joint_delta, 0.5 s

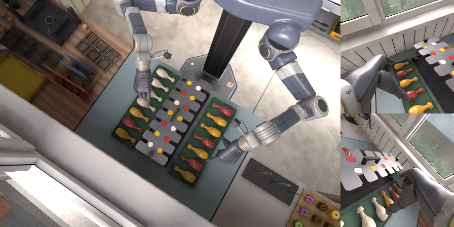R joints 61 81 -74 112 70 -59 22, 511 -156 202, 22 13 -97, 84 48 26, 72, tips 15 -12 123, 16 106 124, 6 44 75, -10 40 66, -21 39 60. L joints 57 82 -66 91 81 -71 38, 568 219 221, 0 -40 -91, -100 0 0, 71, tips 15 12 123, 15 -105 124, 6 -43 75, -10 -41 66, -22 -40 59. Torso joints 509. Base. Camera 706 85 1135, -18 -12 -98, -52 85 0

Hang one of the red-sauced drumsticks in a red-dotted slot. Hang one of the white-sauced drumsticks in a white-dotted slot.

R540460469586434467619476t500518502i500484502m500500500r500500501l501500500 L552463471620454504561475t500485501i500521502m500500500r500500499l500500499
